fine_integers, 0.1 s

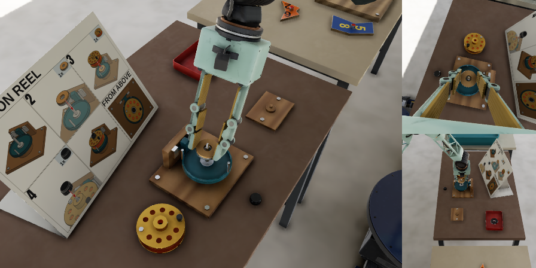R 624 -641 117, 43 3 -90, 8 -100 1, 48. Camera 1066 -364 760, -54 -36 -76, -56 83 1
62391,-64137,11665,-30493,-1214,-6944,4837

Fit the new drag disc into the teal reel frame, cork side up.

62403,-64135,9421,-30488,-1202,-6982,3870
